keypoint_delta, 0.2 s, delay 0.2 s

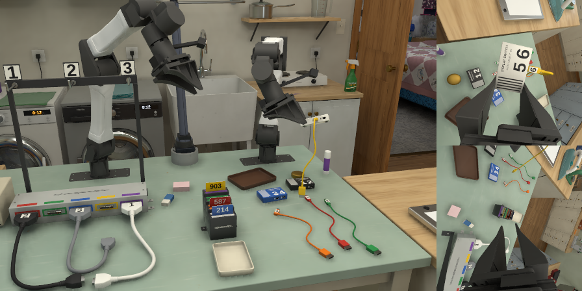R -59 244 1066, 47 82 -32, 62 -57 -55, 24. L 248 351 1109, 43 78 -45, -31 -35 -89, 49. Camera 586, 0 36 93, 100 0 0

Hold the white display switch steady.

R508502513499504508503499500 L431499519476481479497478445
